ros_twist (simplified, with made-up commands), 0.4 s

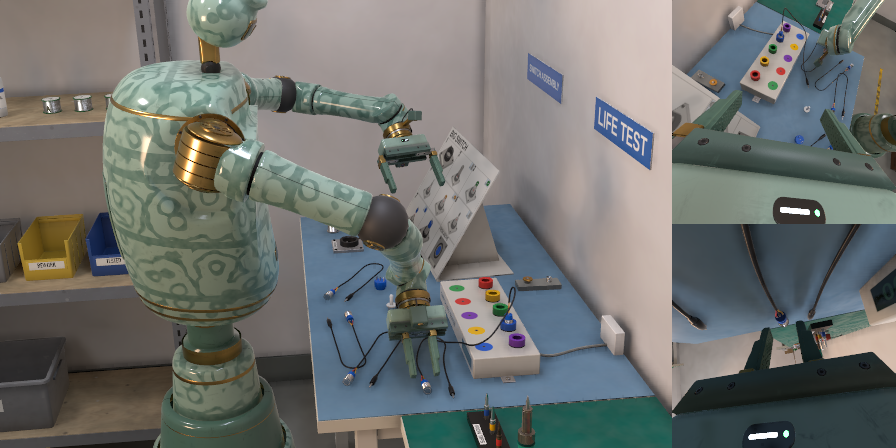R 418 -232 34, 3 -76 -64, 100 3 1, 34. L 479 238 249, 20 -75 -63, -97 -26 0, 110. Base. Camera 182 -1699 898, 5 93 -35, 100 -7 -4

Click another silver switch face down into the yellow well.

right_twist: {linear: {x: 0.000, y: 0.001, z: -0.041}, angular: {x: -0.01, y: 0.00, z: 0.00}}
right_gripper: {position: 0.034}
left_twist: {linear: {x: 0.000, y: 0.000, z: 0.000}, angular: {x: 0.00, y: 0.00, z: 0.00}}
left_gripper: {position: 0.110}
cmd_vel: {linear: {x: 0.000, y: 0.000}, angular: {z: 0.000}}
